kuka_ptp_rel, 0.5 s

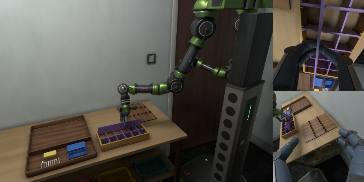R joints -16 -6 112 -104 93 -136, 433 85 1081, 38 79 -48, 84 -51 -19, 90, tips 0 -54 145, 12 53 147, -12 53 147. L joints 56 17 74 -33 -99 -68, 314 653 881, 12 7 -99, -97 20 -11, 0, tips 0 7 145, 12 -8 146, -12 -9 146. Torso joints 749. Base. Camera -676 1205 1592, 77 -51 -39, -56 -83 -2

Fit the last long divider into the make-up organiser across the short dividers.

R: GRIP(90.3)
L: PTP_REL {A1 -0.09, A2 0.36, A3 -2.35, A4 0.30, A5 0.93, A6 0.72}
L: SET_thumb({thumb_x 0.0, thumb_y 1.0, thumb_z 1.0})
L: SET_index({index_x 0.0, index_y 0.8, index_z -1.1})
L: SET_middle({middle_x 0.0, middle_y 1.1, middle_z -1.0})
